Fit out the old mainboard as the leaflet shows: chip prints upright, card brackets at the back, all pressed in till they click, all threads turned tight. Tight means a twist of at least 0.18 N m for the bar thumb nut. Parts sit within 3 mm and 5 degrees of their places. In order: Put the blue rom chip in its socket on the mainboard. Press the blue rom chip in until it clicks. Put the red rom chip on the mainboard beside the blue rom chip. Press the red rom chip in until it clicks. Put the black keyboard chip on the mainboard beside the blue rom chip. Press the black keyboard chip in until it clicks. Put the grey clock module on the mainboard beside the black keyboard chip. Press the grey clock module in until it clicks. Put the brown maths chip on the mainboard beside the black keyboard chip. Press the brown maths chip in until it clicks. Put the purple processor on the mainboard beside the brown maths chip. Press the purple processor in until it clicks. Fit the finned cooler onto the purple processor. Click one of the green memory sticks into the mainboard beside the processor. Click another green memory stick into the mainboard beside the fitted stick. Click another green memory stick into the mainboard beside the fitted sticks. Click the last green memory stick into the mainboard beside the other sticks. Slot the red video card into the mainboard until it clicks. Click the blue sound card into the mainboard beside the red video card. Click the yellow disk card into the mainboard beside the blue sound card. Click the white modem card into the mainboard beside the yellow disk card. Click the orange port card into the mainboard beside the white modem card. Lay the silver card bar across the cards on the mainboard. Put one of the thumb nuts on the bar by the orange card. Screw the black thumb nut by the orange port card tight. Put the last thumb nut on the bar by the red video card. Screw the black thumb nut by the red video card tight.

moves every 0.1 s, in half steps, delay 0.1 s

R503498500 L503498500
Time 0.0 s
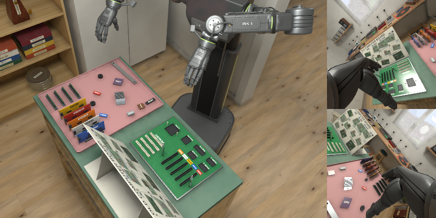C551 R452726535500600499447500415080t513490603i518589604m503590605r489590602l476588586e465674630 L537718470500600500553500585081t513510603i518411604m503410605r489410602l476412586e626667490

hold
Ri501500500r500491501l500498501
Rm501500500r500464495l502480506
R503498503i502500500m502500500r502447472l505455497 L503500503
Rr502459456l506450473
Rr502482464l503470461
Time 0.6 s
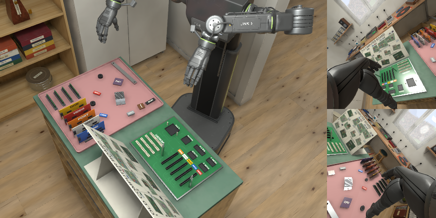C551 R452726535500600500447500415080t513490603i519589604m505590605r490541585l480551588e465674631 L537718470500600500553500585081t513510603i518411604m503410605r489410602l476412586e626667490

Rl502491470
Rr500500496l500500487
Rr500501496
B501503499
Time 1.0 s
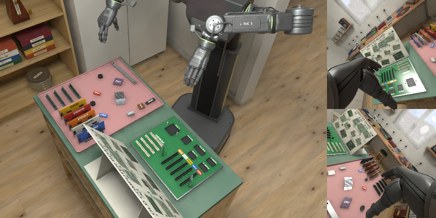C551 R452726535500600499447500415080t513489603i520589604m505590605r491533558l482532551e465674631 L537718471500600500553500585081t513510603i518411604m503410605r489410602l476412586e625667490

Rr500500498 B505510498
B510520496
B515530495
B520539493
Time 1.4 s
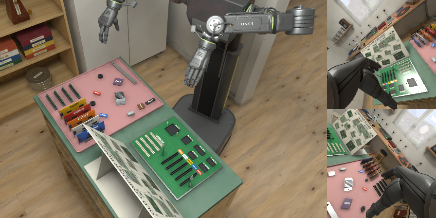C551 R454726532501600499446500416080t513489603i520589604m505590605r492534556l482532551e470673624 L538718467500600500554500584081t513510603i518411604m503410605r489410602l476412586e629668482

B524547492
B527553490
B529558489
B531560489
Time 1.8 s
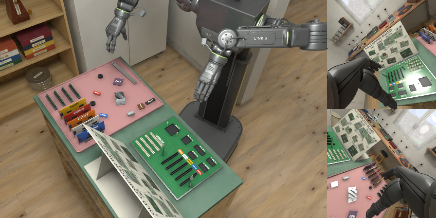C551 R465726515500600500444500417080t513489603i520589604m505590605r492534556l482532551e483673607 L547718447500600500556500583081t513510603i518411604m503410605r489410602l476412586e638668460

B532562489
B532561489
B530559489
B527554490
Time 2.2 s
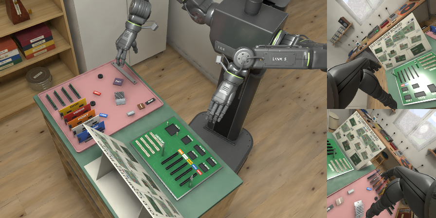C551 R477726493500600500442500419080t513489603i520589604m505590605r492534556l482532551e498674586 L557718423500600500559500581081t513510603i518411604m503410605r489410602l476412586e648667434

B524549491
B521542492
B517533494
L498498504 B512523496
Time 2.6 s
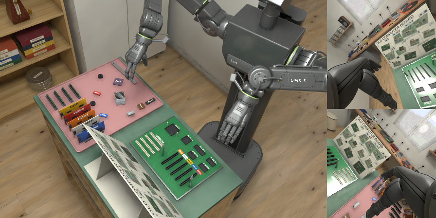C551 R486726477500600500440500420080t513489603i520589604m505590605r492534556l482532551e508674571 L565718405500600500561500580081t513510603i518411604m503410605r489410602l476412586e655667415

B507513497
hold
hold
hold
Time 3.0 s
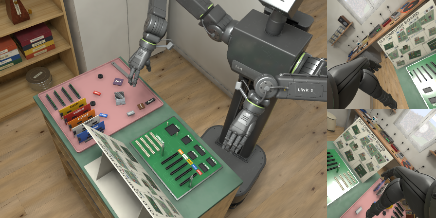C551 R488726473500600500439500421080t513489603i520589604m505590605r492534556l482532551e510674568 L566718401500600500561500579081t513510603i518411604m503410605r489410602l476412586e656667412

hold
hold
hold
hold
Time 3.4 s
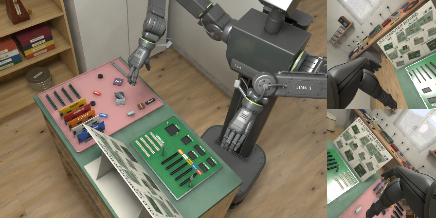C551 R487726474500600500439500421080t513489603i520589604m505590605r492534556l482532551e510674568 L565718401500600500561500579081t513510603i518411604m503410605r489410602l476412586e656668412

hold
hold
hold
hold
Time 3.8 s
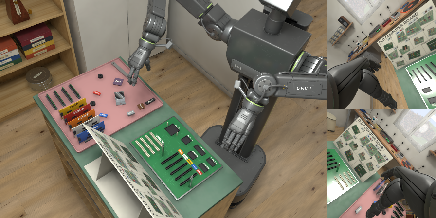C551 R487726474500600499439500421080t513489603i520589604m505590605r492534556l482532551e510674568 L565718401500600500561500579081t513510603i518411604m503410605r489410602l476412586e656667412

hold
R503498500497502497500
R507500499494506490500
R511500498486514478500e497510505
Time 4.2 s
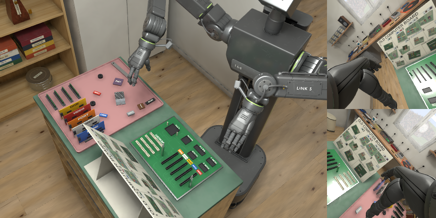C551 R488726474502600498438500421080t513489603i520589604m505590605r492534556l482532551e510674568 L566718401500600500561500579081t513510603i518411604m503410605r489410602l476412586e656667412

R516498494476522460500e496516511
R519494488465532442500e496522517
R521486482457544423500e493532522
R517474474448554407500e491540524
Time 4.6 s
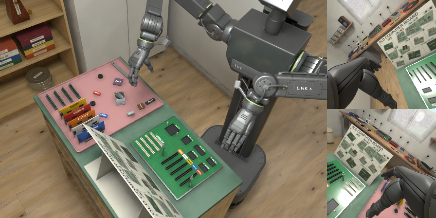C551 R491725472526595481428506431080t513489603i520589604m505590605r492534556l482532551e509677571 L566718401500600500561500579081t513510603i518411604m503410605r489410602l476412586e656667412

R510460470441564390500e490550528
R494442466433572372500e489560533
R472426468429580355500e488568532
R442414476424586338500e488576529
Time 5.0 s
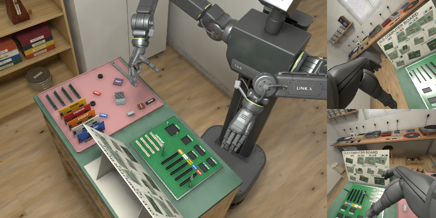C551 R492717465561551439421538452080t513489603i520589604m505590605r492534556l482532551e507686575 L566718401500600500561500579081t513510603i518411604m503410605r489410602l476412586e656667412

R406412490421590322500e487584525
R368424507417590309500e487592522
R334450526417588296500e488598516
R311490546416586283500e487600506
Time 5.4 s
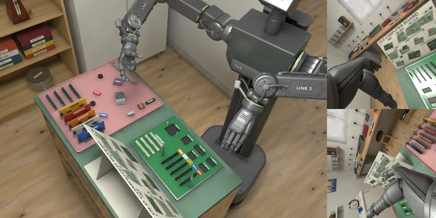C551 R473701463529465411463582456080t513489603i520589604m505590605r492534556l482532551e506699579 L565718401500600500561500579081t513510603i518411604m503410605r489410602l476412586e656667412

R302542559417580275500
R312598564416574268500
R336652562417568266500
R376698547417564266500
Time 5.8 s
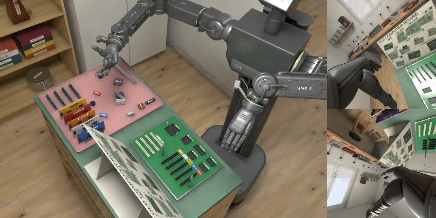C551 R440711473434454440533554422080t513489603i520589604m505590605r492534556l482532551e504715579 L565718401500600500561500579081t513510603i518411604m503410605r489410602l476412586e656667412

R423726528422558268500e494596468
R470738505428556276500
R506728489443554287500
R527692485470552311500e487558442
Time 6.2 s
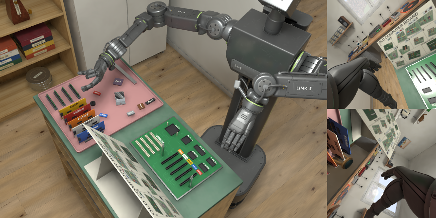C551 R428749477414541469522475406080t513489603i520589604m505590605r492534556l482532551e503729573 L565718401500600500561500579081t513510603i518411604m503410605r489410602l476412586e656668412

R533634489496542347500e480530438
R535578501518528381500e476508439
R536536508526516408500e477494446
R539510514528508425500e478484453
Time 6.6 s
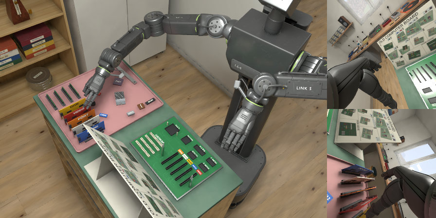C551 R434769477461591484483475405080t513489603i520589604m505590605r492534556l482532551e500732565 L565718401500600500561500579081t513510603i518411604m503410605r489410602l476412586e656667412

R542494514525502438500e480480459
R540486513522498449500e482480465
R536482511517496459500e486486469
R531482508515496468500e490490474
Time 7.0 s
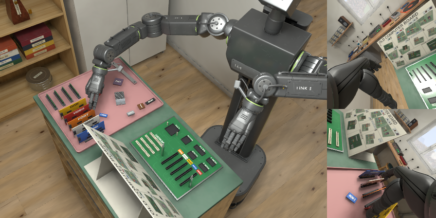C551 R441768479490599496478493403080t513489603i520589604m505590605r492534556l482532551e497729560 L565718401500600500561500579081t513510603i518411604m503410605r489410602l476412586e656667412

R522484507510496478500e493492480
hold
hold
R506496500
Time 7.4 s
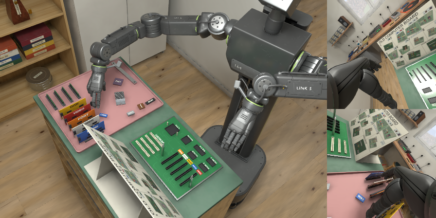C551 R444767480500600500479500402080t513489603i520589604m505590605r492534556l482532551e497728558 L565718401500600500561500579081t513510603i518411604m503410605r489410602l476412586e656667412

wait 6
R504496502
hold
R506496500
hold
hold
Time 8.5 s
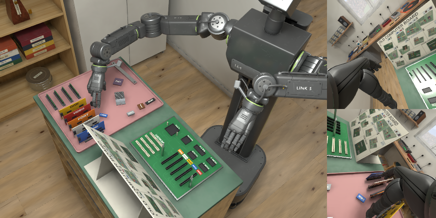C551 R444766480500600500479500402080t513489603i520589604m505590605r492534556l482532551e497728558 L565718401500600500561500579081t513510603i518411604m503410605r489410602l476412586e656667412

hold
R504526502t500504501i500494501m500496500
R503558503t500509501i500488501m500491500
R503598503t500511501i500486501m500488500
R503622503500502500500t500513500i500489500m500488500
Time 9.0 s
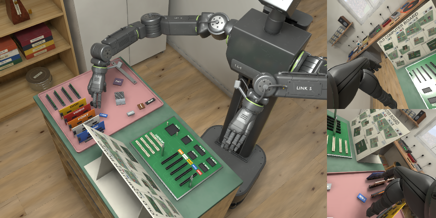C551 R444771480500600500479500402072t513496604i520579606m505583605r492534556l482532551e497730558 L566718401500600500561500579081t513510603i518411604m503410605r489410602l476412586e656667412

R504622502t500512500i500489500m500488500
R504604502t500512500i500489500m500488500
R504568502t500513500i500489500m500488500
R504536502t500511500i500495500m500489500
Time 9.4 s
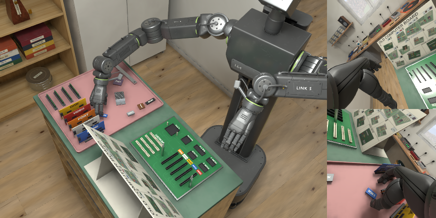C551 R444789480501600500479500402042t513511605i520565606m505567605r492533556l482532551e499737556 L565718401500600500561500579081t513510603i518411604m503410605r489410602l476412586e656667412

Rt500503500i500496500m500495500
Rt500503500m500497500
Rt500507499i500494499m500496499r500500499l501501499
Rt500501500i500499500m500499500r500501500
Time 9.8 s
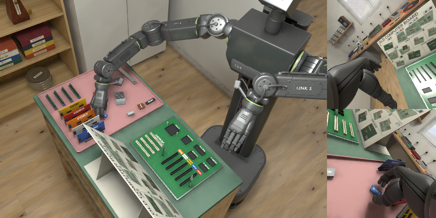C551 R444793480500600500478500402028t513519605i520559606m505559605r492533556l482532551e499737556 L565718401500600500561500579081t513510603i518411604m503410605r489410602l476412586e656667412

R503498500t500499500
R502502499t500498500
R502510499
R502518499r500499500
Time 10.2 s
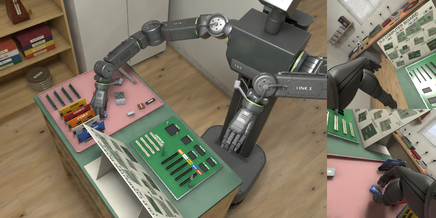C551 R444793480500600500478500402026t513520604i520558606m505559605r492534556l483533550e499738555 L565718401500600500561500579081t513510603i518411604m503410605r489410602l476412586e656667412

R502524499
R503524500
R503520500
R503512500
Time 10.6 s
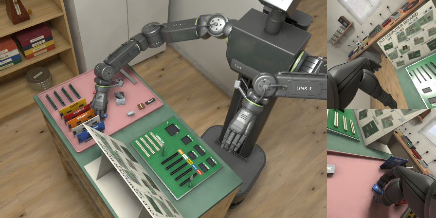C551 R444797480500600500478500402026t513520604i520558606m505559605r492533556l483533550e499740554 L565718401500600500561500579081t513510603i518411604m503410605r489410602l476412586e656667412

hold
hold
Ri500501500
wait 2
R503502503t500504500i500496500m500495500
R503498503
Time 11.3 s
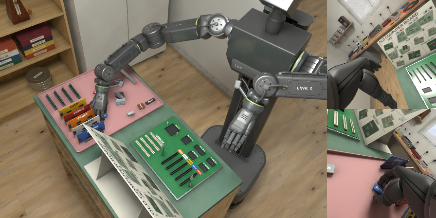C551 R444797479500600499478500402026t513520604i520558605m505558605r492533556l483533550e499740554 L566718401500600500561500579081t513510603i518411604m503410605r489410602l476412586e656667412

Ri500495500m500495500
R503498503t500504500i500495500m500495500
Ri500495500m500495500
Rt500503500i500494500m500495500
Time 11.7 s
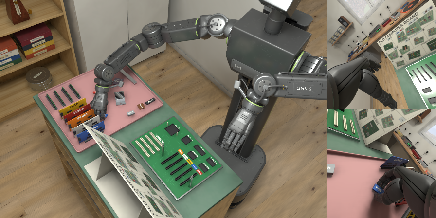C551 R444797480500600500478500402015t513525604i520553606m505552605r492533555l483533550e499740554 L565718401500600500561500579081t513510603i518411604m503410605r489410602l476412586e656667412

Rt500499500i500494500m500500499
Rt500502499i500498499m500499499
Rt501507499i499498499m500497499r500501498l500500499
Rt501508498r500500498l500500498
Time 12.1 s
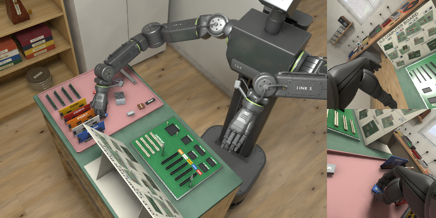C551 R444797480500600500478500402014t512524604i520550606m505550605r492533555l482533550e499739554 L565718401500600500561500579081t513510603i518411604m503410605r489410602l476412586e656667412

R501496502r500500497
R503490500t501506499l500500498
R504480502r500500498l500500498
R521466508t500505499i500497499r500501498
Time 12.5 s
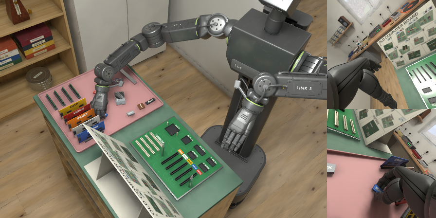C551 R444796480500600500478500402013t513525604i520551606m505550606r492534552l482533547e499739555 L565718401500600500561500579081t513510603i518411604m503410605r489410602l476412586e656667412

R543454518
R580456528500506500500
R617466530500510500500
R644480509502516499500
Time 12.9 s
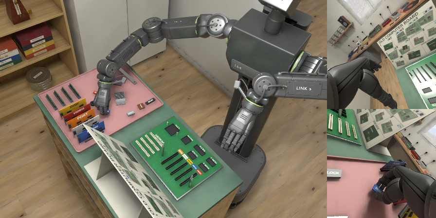C551 R451790483499600500477500403013t513525605i520550606m505550606r492534551l482533546e500732566 L565718401500600500561500579081t513510603i518411604m503410605r489410602l476412586e656667412

R659488481500518497500
R660494452500522497500
R658496431497524497500
R650496419497526500500e494544463
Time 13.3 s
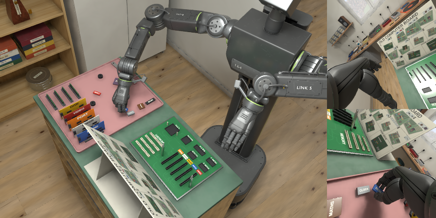C551 R474789480499600501467501406013t513525605i520550606m505550606r492534551l482533546e502728571 L566718401500600500561500579081t513510603i518411604m503410605r489410602l476412586e656667412

R646494412497528500500e494570439
R642494407497528500500e497588415
R639494404497530500500
R638494403497530500500e511602376
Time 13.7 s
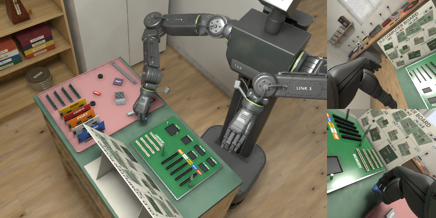C551 R496789467500600501454501411013t513525605i520550606m505550606r492534551l482533546e501740561 L565718401500600500561500579081t513510603i518411604m503410605r489410602l476412586e656667412

R635494402497530500500i499498499m500496498l500501499e505570357
R629494408499528498500e479496343
R619494417500524500500e460418327
R608494423500524500500e461360310
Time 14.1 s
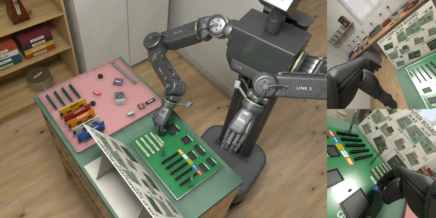C551 R517788452501600500440501420013t513525605i520550605m506549605r492534551l482534545e500745537 L566718401500600500561500579081t513510603i518411604m503410605r489410602l476412586e656667412

R607496425501524502500e488328287
R611496421501526502500e532328272
R615496415501526504500e574348275
R619494411501526504500e607382294
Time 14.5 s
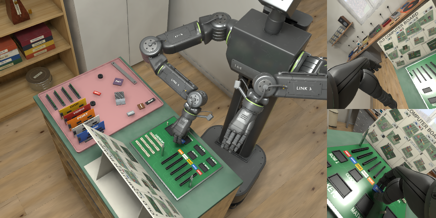C551 R536788439501600500431501428013t513525605i519550605m506549605r492535551l482534545e501721504 L565718401500600500561500579081t513510603i518411604m503410605r489410602l476412586e656667412

R623496410500524503500e629420323
R622500414500518500500e631452355
R605512429500512500500e619472390
R579520447e597484423
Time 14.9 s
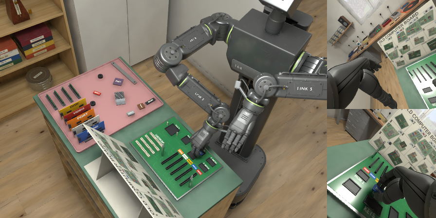C551 R554788425500600500423500437013t513525605i519550605m506549605r492535551l482534545e520710479 L566718401500600500561500579081t513510603i518411604m503410605r489410602l476412586e656667412

R546518470
hold
hold
R503500503
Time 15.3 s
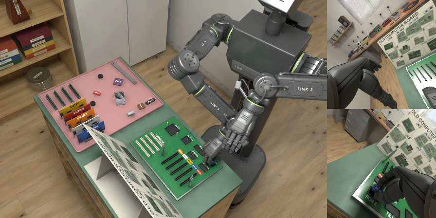C551 R562791419500600500421500438013t513525605i519550605m506549605r492535551l482534545e528709474 L566718401500600500561500579081t513510603i518411604m503410605r489410602l476412586e656668412

Rt501506499i500499500
R501498502500502500500
hold
hold
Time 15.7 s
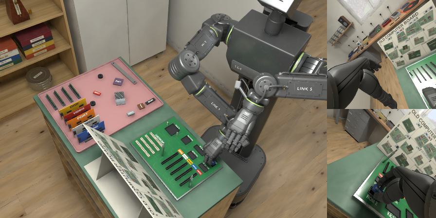C551 R562791419500600500421500438013t513525605i520551606m506549605r492535551l482534545e528709473 L566718401500600500561500579081t513510603i518411604m503410605r489410602l476412586e656668412

hold
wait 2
R498500504
R495500504
hold
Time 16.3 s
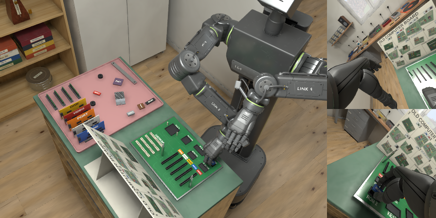C551 R562791419500600500421500439013t513525605i520551606m506549605r492535551l482534545e528709473 L566718401500600500561500579081t513510603i518411604m503410605r489410602l476412586e656668412

hold
hold
hold
R502502506498490501500t499505498i500497499e500488500
R505504509497482500500e506476498
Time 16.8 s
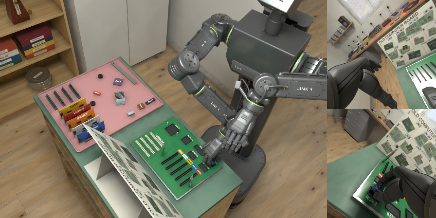C551 R562791420500600500421500438013t513525605i520551606m506549605r492535551l482534545e528709474 L566718401500600500561500579081t513510603i518411604m503410605r489410602l476412586e656668412

R505504509499482498500e504476499
R504506507
R501506504
R498510504500498500500
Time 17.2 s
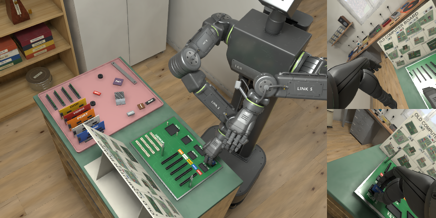C551 R563792420500600500426500432013t513525604i520550605m506549605r492535551l482534545e528706473 L566718401500600500561500579081t513510603i518411604m503410605r489410602l476412586e656667412

hold
hold
hold
Rt500504499i500499500m499498499
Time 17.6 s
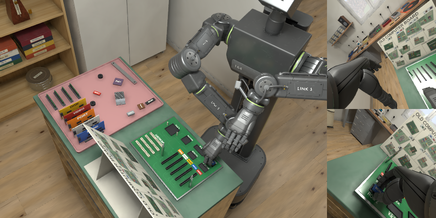C551 R562793420500600500427500432013t513524604i520550605m506549605r492535551l482534545e528707473 L566718401500600500561500579081t513510603i518411604m503410605r489410602l476412586e656667412

Rt500501500m500499500
Rt500499500i500501500m500501500
Rt500499500i500501500m500502500
Rt499498500i500502500m500503501
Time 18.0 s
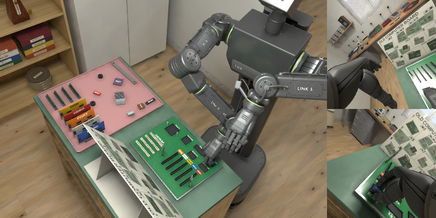C551 R562793420500600500427500432015t513523604i520551606m505550604r492535551l482534545e528707473 L566718401500600500561500579081t513510603i518411604m503410605r489410602l476412586e656667412

Ri500502500m500503501
R501498502t500499500
R501490502t500501500i500503500m500503500r500500502l500500501
R501484502500502500500t500504500i500496500m500497500r500499505l500499505
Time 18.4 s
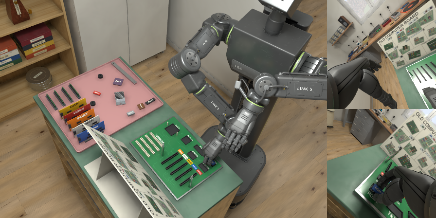C551 R562793420500600500427500432019t513522604i520554606m505553605r492534551l482534545e528707473 L566718401500600500561500579081t513510603i518411604m503410605r489410602l476412586e656667412

R501482507500510500500t500506500i500494500m500495500
R501484510500518500500t500505500i500494500
R502488509t500505500i499496500m500496500
Rt500505500m500498500
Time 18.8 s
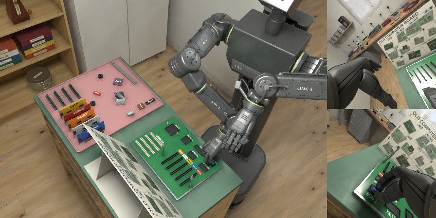C551 R562791421500600500422500437007t513528605i520548606m505548605r492533555l482533550e529706473 L566718401500600500561500579081t513510603i518411604m503410605r489410602l476412586e656667412

R501498504t500507498i499495498m500496498
R500502503500502500500t502522491i498489495m499489495r500500498l501500498
R500506503t500501500i500501500m500501500r500501500l501500500
R500508503t500496502
